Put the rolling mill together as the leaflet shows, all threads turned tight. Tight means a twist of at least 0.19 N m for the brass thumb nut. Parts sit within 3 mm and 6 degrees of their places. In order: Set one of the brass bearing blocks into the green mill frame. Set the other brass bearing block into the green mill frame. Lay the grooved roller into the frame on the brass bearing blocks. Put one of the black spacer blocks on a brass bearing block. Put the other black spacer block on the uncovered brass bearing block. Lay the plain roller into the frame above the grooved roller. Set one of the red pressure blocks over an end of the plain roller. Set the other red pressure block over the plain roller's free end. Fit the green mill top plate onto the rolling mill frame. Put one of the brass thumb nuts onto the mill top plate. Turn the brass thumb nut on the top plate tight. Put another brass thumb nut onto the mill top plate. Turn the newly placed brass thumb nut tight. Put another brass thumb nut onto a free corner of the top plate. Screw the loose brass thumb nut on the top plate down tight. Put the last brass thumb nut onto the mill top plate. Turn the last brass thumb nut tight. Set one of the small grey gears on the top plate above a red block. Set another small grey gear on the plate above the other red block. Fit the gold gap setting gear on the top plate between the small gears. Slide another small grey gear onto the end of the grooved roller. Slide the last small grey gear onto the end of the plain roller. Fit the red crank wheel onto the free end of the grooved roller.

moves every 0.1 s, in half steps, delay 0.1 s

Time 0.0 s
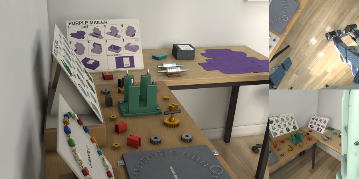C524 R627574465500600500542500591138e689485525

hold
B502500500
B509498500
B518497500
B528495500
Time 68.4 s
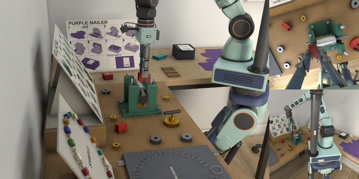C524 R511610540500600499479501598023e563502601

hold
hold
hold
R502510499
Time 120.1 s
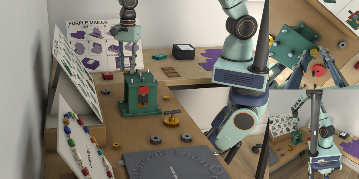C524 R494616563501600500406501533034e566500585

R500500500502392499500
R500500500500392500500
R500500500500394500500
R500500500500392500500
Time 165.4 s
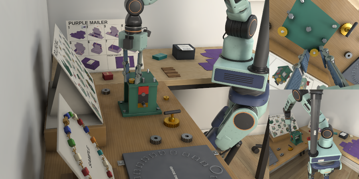C524 R499617538500600500590500456034e575504553

R503450503501494497500
R518436517502474488500
R535438533505454481500
R548444549504444477500
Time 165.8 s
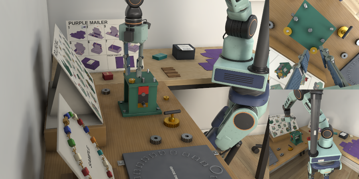C524 R501608539503600501593497464034e577501556

R560452558500438478500
R568468565496436480500
R573488567492436481507
R571514568491436484500
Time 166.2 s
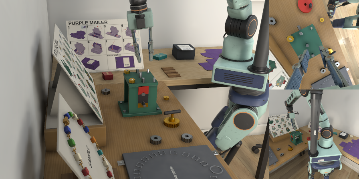C524 R513597551517598506598483509034e581495565

R568538567489436489500
R561560559488434492500
R551574551487434495500
R542584539485434500500
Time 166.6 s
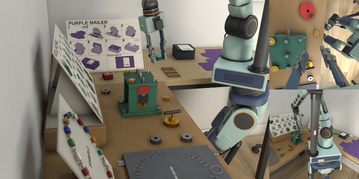C524 R528605566522597508580478555041e587490574

R535588533484436504500
R529592529485436511500e488504503
R521592524486438512500
R516586519487442516500
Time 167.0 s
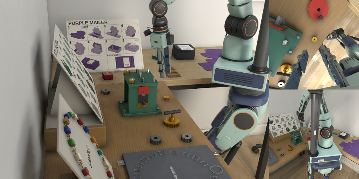C524 R536624574516599506544488589041e585491576

R512578514488446518500
R510560509492458516500
R505540507496472512500
R502520504499486507500
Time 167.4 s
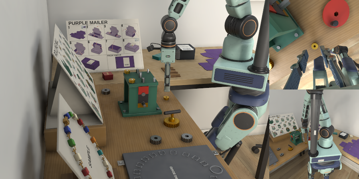C524 R539642577503600501507499600041e578493579

hold
hold
R500522500500502500500
R499544503500506500500
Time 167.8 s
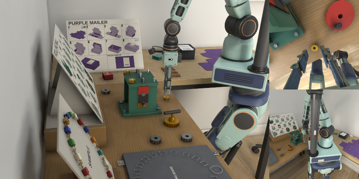C524 R540644578500600500501500600041e577494579

R499544503
R500532500
R500518500
hold
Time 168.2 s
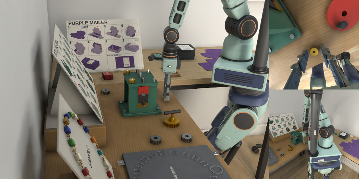C524 R540653578500600500503500600041e567499579

hold
R502500499500500500460
hold
R500500500
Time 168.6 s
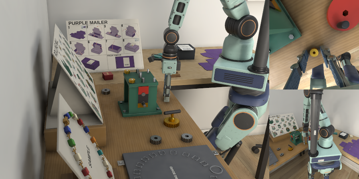C524 R540654578500600500503500600040e567499579

hold
hold
hold
hold
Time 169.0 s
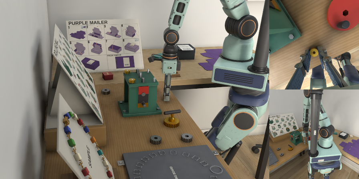C524 R540654578500600500503500600024e567500579

hold
R500482500500492500500
R500464500500480500500
R500450500500462500500
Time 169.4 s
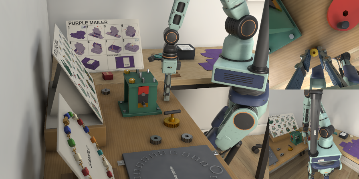C524 R539652578500600500501500600024e569498579

R497440499500448500500
R495434498500438500500
R493432499500434500500
R490432497502436499500
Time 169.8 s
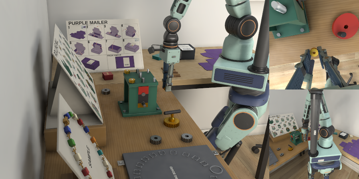C524 R539639577499600500465500594024e580491584

R487432495502436499500
R484434492502434499500
R479438491499436498500
R471440488499436498500
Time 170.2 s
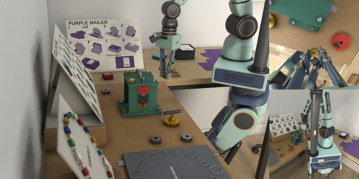C524 R536624576499600500424499565024e592487588

R465442484500434500500
R458448482500432500500
R451458481500436500500
R446472479500438500500
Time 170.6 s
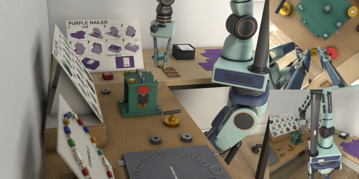C524 R529612573500600500402500521024e595486589

R450486477500444500500
R458498481501456502500
R471504488499470503500
R487504495498484501500
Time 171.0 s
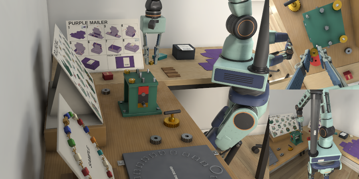C524 R518608569501600500402501480024e588488589

R497500499
hold
hold
R498512501
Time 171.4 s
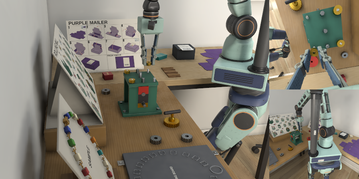C524 R516608568500600500404500473024e586488589

R497524499
R497528499
R500520500
R501512502
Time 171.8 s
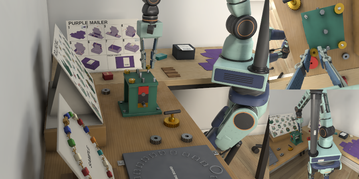C524 R516613568500600500404500473024e584489589

hold
hold
R503504501
R503500501
R503504501
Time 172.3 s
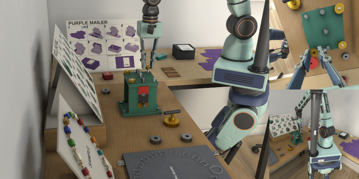C524 R516613568500600500404500473024e584489589

R501508502
R500508500
hold
R500500500
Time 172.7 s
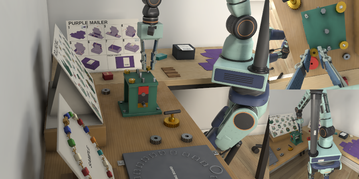C524 R516614568500600500404500473024e583490589

hold
hold
R500508500
R499514498500504500500
R497510499500524500500
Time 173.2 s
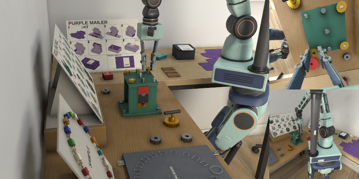C524 R516615568500600500404500474024e583490589

R499504498500550500500
R499504498500578500500e503502481
R499504498500600500500
R499504498500610500500
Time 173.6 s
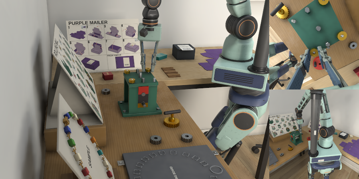C524 R516616568500600500402500518024e582490587

R499504498500610500500
R499504498500610500500
R499504498500612500500
R499504498500610500500
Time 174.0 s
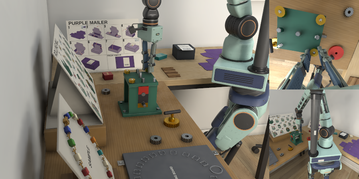C524 R516616568500600500447500585024e583490583

R499504498500608500500
R499504498500610500500
R499504498500610500500e503502475
R499504498500610500500
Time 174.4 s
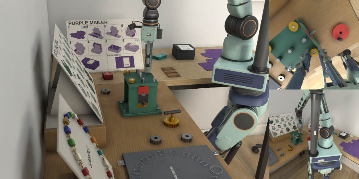C524 R516616568500600500525500597024e584490580

R499504498500610500500
R499504498500610500500
R499504498500610500500
R499506498500610500500
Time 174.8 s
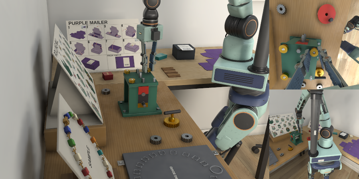C524 R516616568500600501588500547024e585491576

R499506498500610500500
R499506498499610498500e501508470
R499506498499606498500
R499506498502588499500
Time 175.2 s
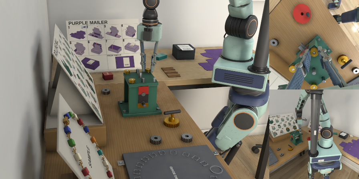C524 R516616568501600500595499467024e586492571

R499506498502566499500
R499506498500538500500
hold
hold
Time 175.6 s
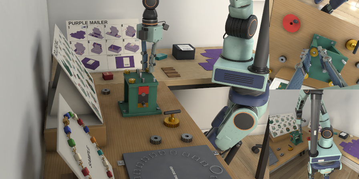C524 R516616568501600501574500433024e586493567

R499506498500500500510
hold
hold
R500500500
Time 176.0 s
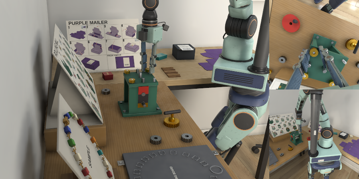C524 R516617568501600501574500433034e586493567

R500498500500494500500
R500500500500462500500
R500500500500426500500
R500498500500404500500
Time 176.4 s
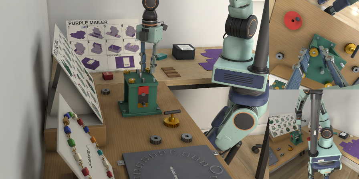C524 R516617568501600501586500449034e586493568

R500498500500396500500
R500500500500390500500
R500500500500390500500
R500498500500392500500
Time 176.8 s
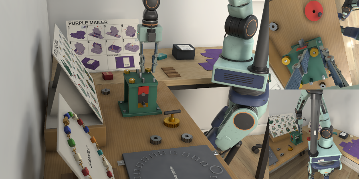C524 R516616568500600501597499526034e585491573

R500498500500392500500
R500500500499392498500
R500500500499392498500
R500500500500392500500
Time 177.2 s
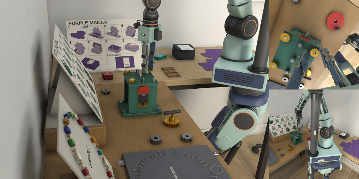C524 R516616568500600501547499588034e584491577

R501500502500390500500
R500500500500392500500
R498500501500394500500
R500500500500392500500
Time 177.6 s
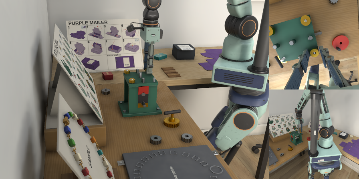C524 R516616568500600501467499595034e584490582

R500500500499390498500
R500500500500390500500e497500510
R500500500500392500500
R502498499500392500500
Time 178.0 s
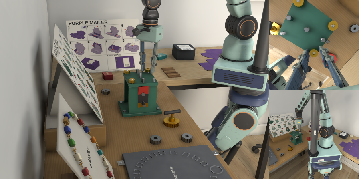C524 R516616568500600500409500541034e583490585

R499500503500390500500
R498500501500390500500
R500500500500392500500
R500500500500392500500
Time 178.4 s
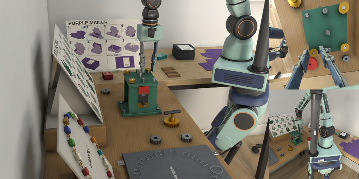C524 R516616568500600500409500460034e582490588

R500500500500394500500
R500500500500400500500
R500500500500412500500
R500500500500446500500
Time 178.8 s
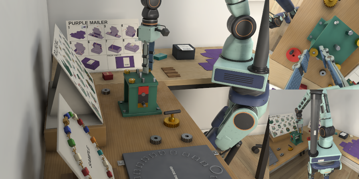C524 R516616568500600500463500407034e581491592

R500500500500482500500
hold
R500500500500500500485
hold
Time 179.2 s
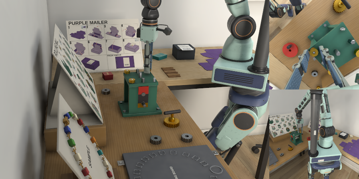C524 R516616568500600500479500402034e580491593

hold
hold
hold
hold
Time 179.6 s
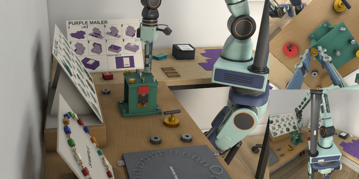C524 R516616568501600500479500402024e580491593

R500500500500506500500
R500500500500540500500
R500500500500576500500
R500500500500598500500
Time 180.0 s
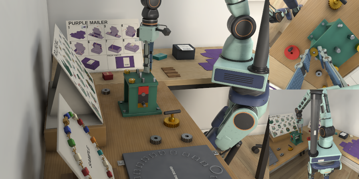C524 R516616568500600500459500409024e581491593

R500500500500604500500e506498478
R499500498500606500500
R499500498500608500500
R499500498500610500500
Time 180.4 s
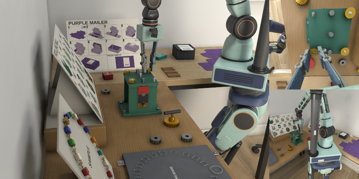C524 R516616568500600500406500465024e582490589

R499500498500608500500
R499500498500608500500
R499500498500608500500
R499500498500610500500
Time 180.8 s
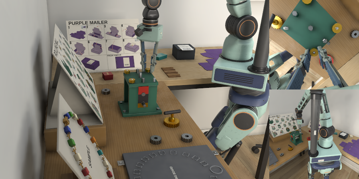C524 R516616568500600500411500545024e583490586

R497500499500610500500
R497500499500608500500e506500478
R497500499501610502500
R497500499501608502500
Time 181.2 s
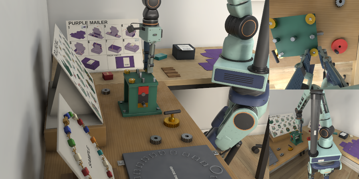C524 R516616568500600501473500596024e584490582

R497500499500608500500
R497500499500610500500
R497500499501608502500
R498500501501608502500
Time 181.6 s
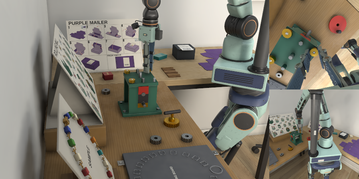C524 R516616568501600501552499586024e584491578

R498500501500610500500
R498500501500608500500
R498500501500608500500e505504474
R498500501500608500500
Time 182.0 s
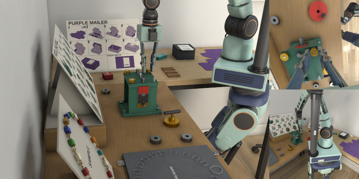C524 R516616568501600500598499520024e585491575

R498500501502608499500
R498500501502602499500
R500500500502588499500
R500500500500554500500
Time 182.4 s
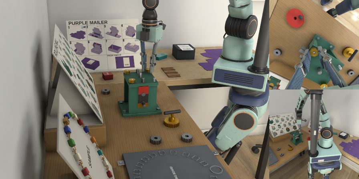C524 R516616568501600500583499445024e585492569

hold
hold
hold
R500500500500500500510
hold
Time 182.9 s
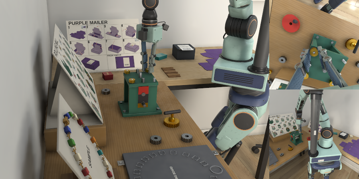C524 R516616568501600500574500432024e586493568

hold
hold
R500500500500478500500
R500500500500442500500
